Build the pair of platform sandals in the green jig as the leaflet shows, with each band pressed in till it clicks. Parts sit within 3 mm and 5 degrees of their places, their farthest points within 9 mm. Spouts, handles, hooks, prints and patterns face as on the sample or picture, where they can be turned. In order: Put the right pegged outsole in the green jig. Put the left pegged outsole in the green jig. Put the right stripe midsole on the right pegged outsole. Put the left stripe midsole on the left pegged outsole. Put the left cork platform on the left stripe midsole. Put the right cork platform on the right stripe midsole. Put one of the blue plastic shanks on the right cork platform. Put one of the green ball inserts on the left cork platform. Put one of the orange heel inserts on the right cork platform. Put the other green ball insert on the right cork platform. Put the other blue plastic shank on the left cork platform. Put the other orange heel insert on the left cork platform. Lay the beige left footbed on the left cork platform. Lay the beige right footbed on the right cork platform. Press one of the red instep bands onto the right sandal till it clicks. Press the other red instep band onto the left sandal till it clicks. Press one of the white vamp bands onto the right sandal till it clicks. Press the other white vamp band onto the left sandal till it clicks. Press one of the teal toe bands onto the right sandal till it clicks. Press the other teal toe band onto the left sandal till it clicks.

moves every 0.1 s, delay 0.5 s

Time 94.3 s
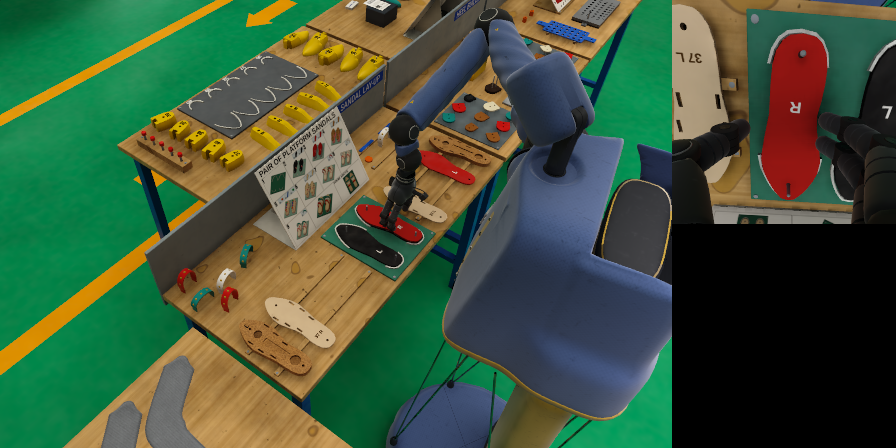C547 R558851586496600504440501420078t500449677i515549678m485550678e628722655

R531497538500501499500
R531497540
R531497540500501499500
R531497539
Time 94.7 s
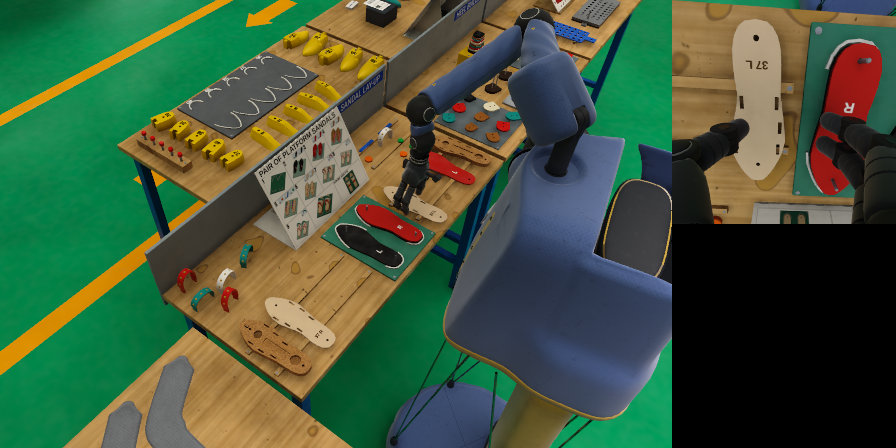C547 R571848603497600502439500421080t500448677i515551678m485550678e659722653

R531497539500501499500e540507480
R531497539e536508481
R530497539500501499500e530508483
R529498536
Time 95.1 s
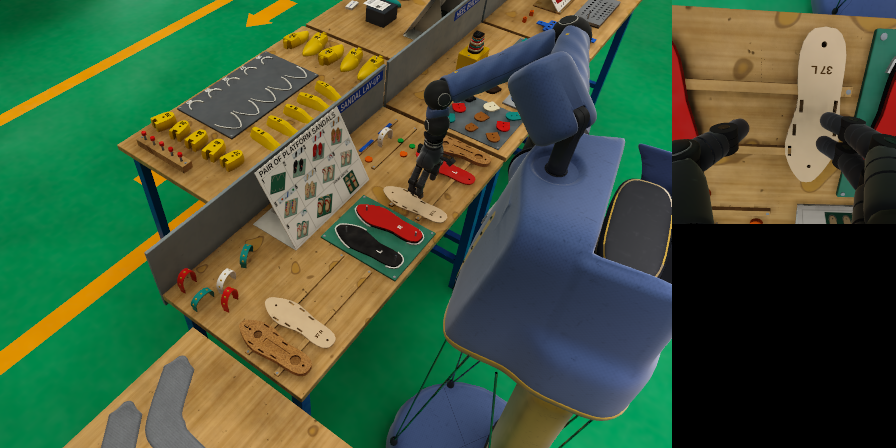C547 R585848621498600501438500421080t500448677i515551678m485550678e684724646

R523501529
R517504520501501499500
R509508510e501495500
R502509502e497496502
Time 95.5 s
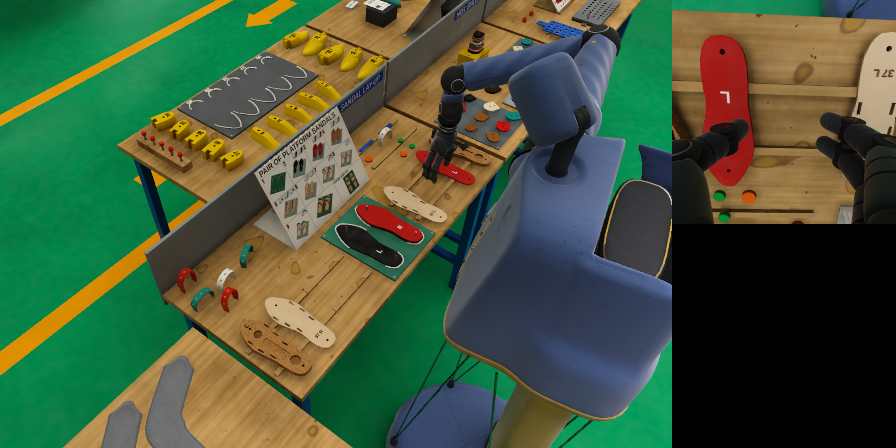C547 R600847639499600500437499422080t500448677i515551678m485550678e703727638

R500505498e497498502
hold
hold
hold
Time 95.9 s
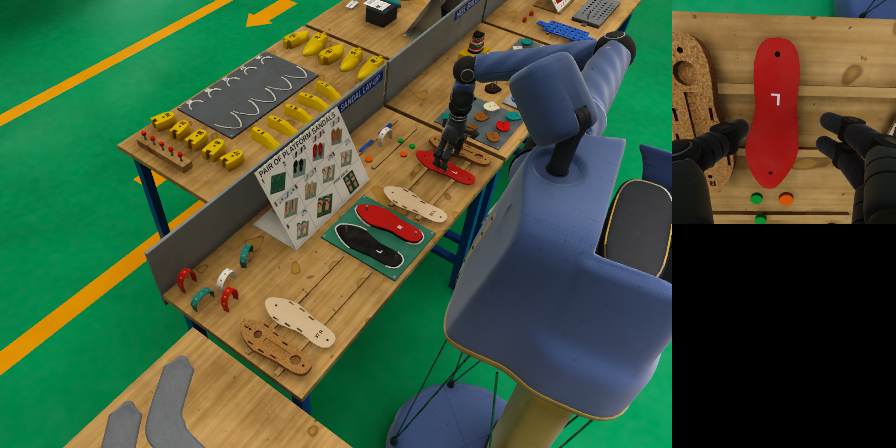C547 R610848653500600499436499423080t500448677i515551678m485550678e711728633

hold
hold
R499498499
hold
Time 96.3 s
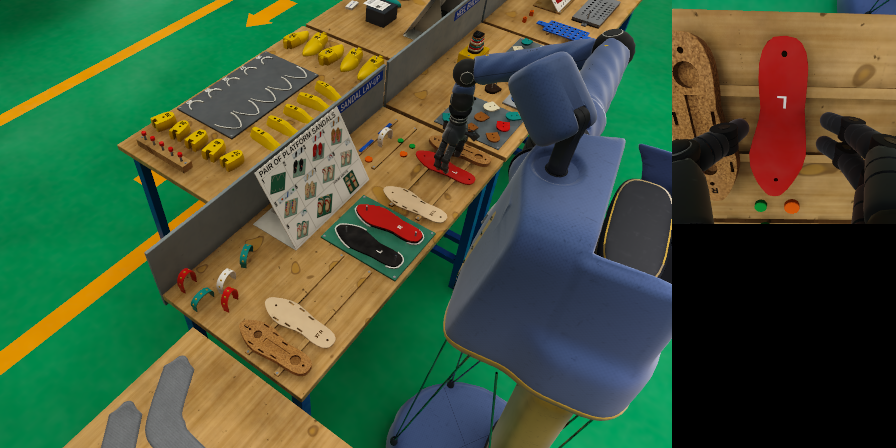C547 R611851653500600500436500423080t500448677i515551678m485550678e710727634

hold
hold
R501504499
R502511499
R503516499
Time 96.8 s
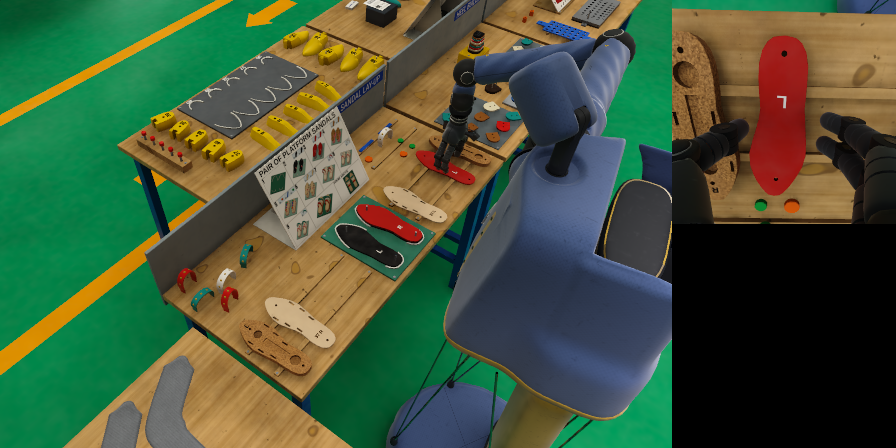C547 R611851654500600500436500423080t500448677i515551678m485550678e710727634

R503517500t500504500i500496500m500496500
R502515500t500512500i500488500m500488500
R500511498t500512500m500488500
R500505498t500502500i500499500m500499500
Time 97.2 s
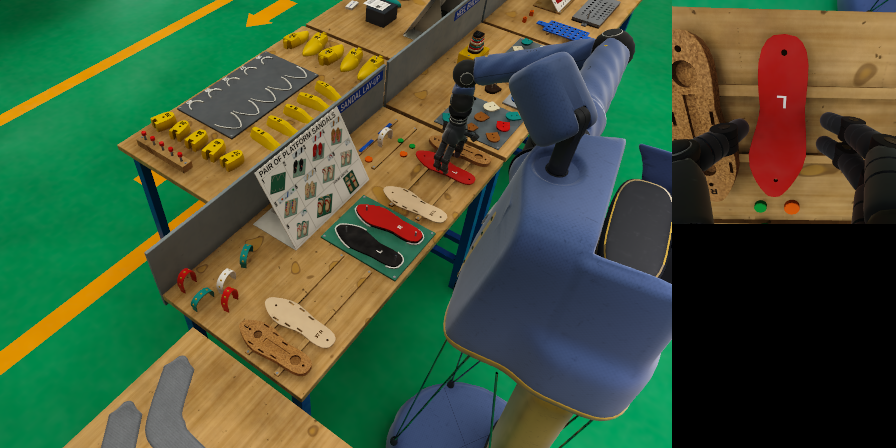C547 R611852654500600500436500423080t500448677i515551678m485550678e710727634

Rt500502499i500500499m500498499
Rt500506499i500498499m500496499
Ri500496499m500494499
Rt500507499i500495499m500493499
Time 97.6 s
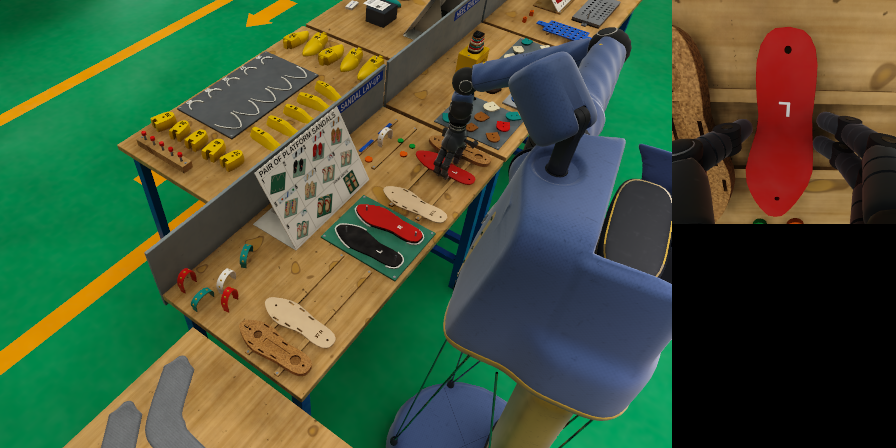C547 R612860654500600500436500423067t500455677i515544679m485544678e707727635

Rt500507499m500492499
R501497498
R501492498i500496500
R499486497500499500500
R493479491
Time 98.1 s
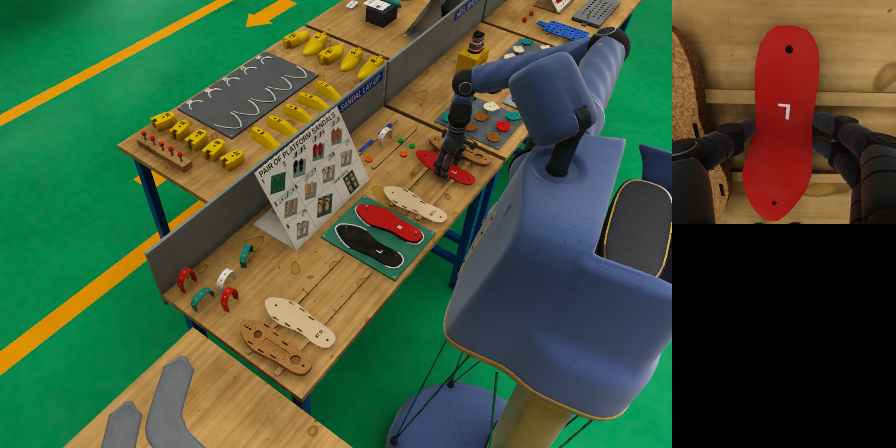C547 R612861654500600500436500423064t500456676i515542678m485544678e707727636

R487475483
R478480471
R470488461500499500500
R468494457
R467496457
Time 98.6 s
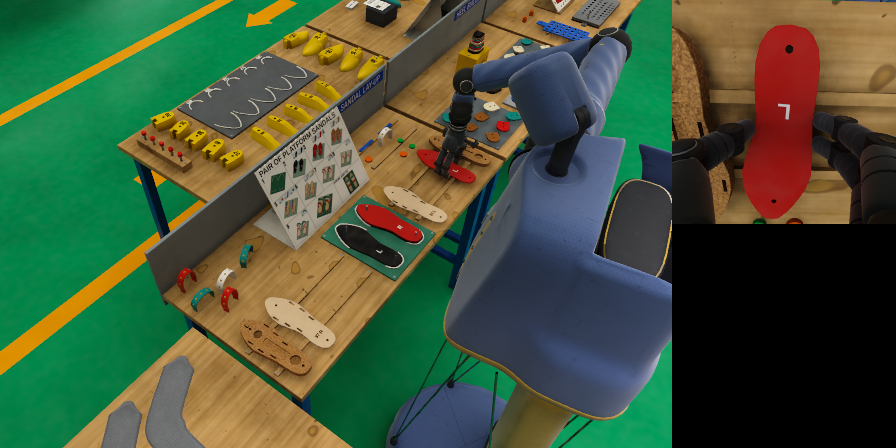C547 R612858654500600500437500423064t500456676i515542678m485544678e708727635

R468497456499499500500
R468497456
R468497457e453496518
R468496457499499500500e450492517
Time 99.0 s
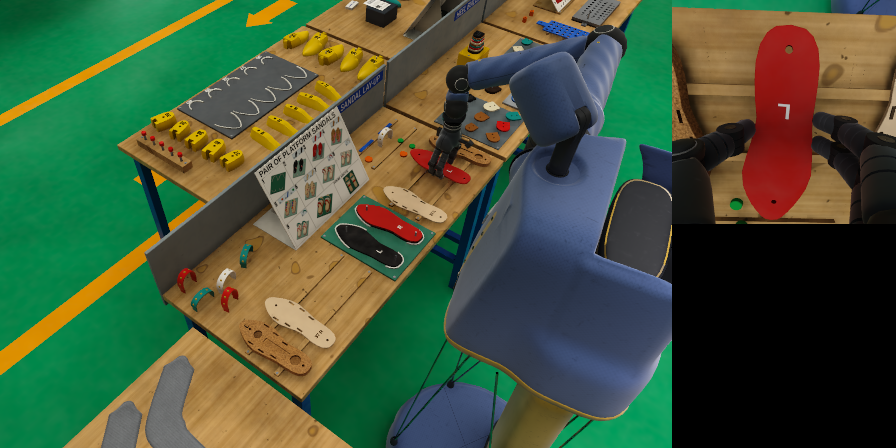C547 R602851642500600500437500422064t500456676i515542678m485543678e703726638

R466495455
R467497455500499500500
R468497456
R468497457499499500500
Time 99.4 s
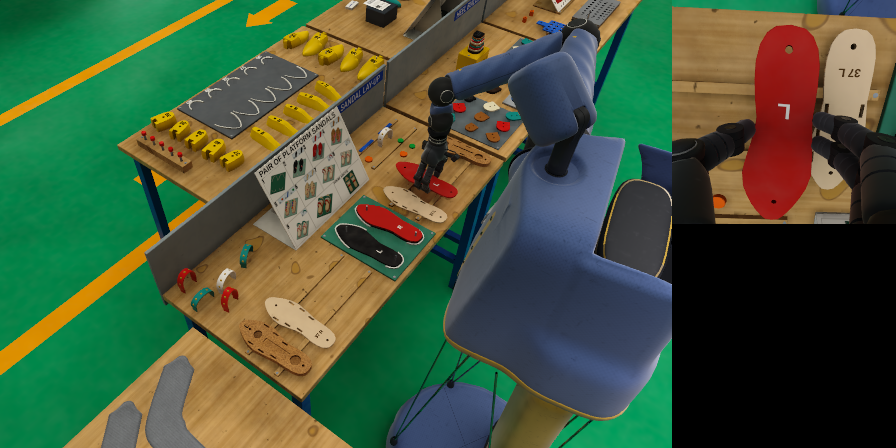C547 R587850623500600500438500422064t500456676i515542678m485543678e685725646

R468497457e439499504
R467496457e437498501
R467496457e437499498
R468497457499499500500e438500493
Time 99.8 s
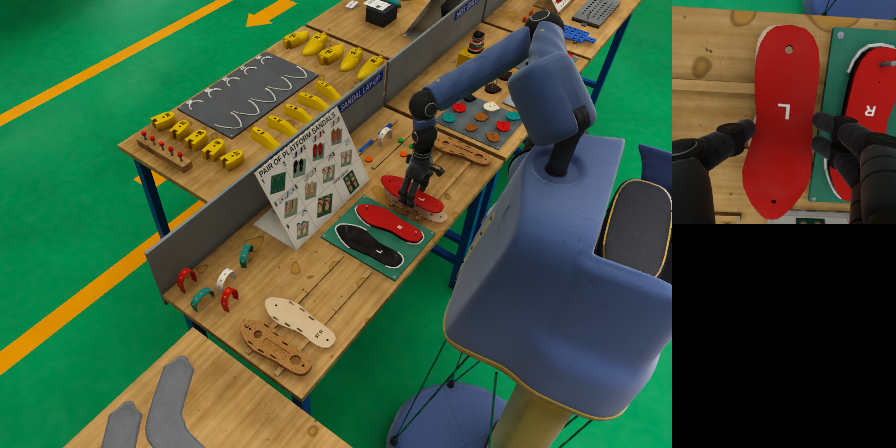C547 R573849605500600501439501421064t500456676i515542678m485543678e658723653

R468497457499498500500e440502491
R468497457e440502487
R472499462
R477500469
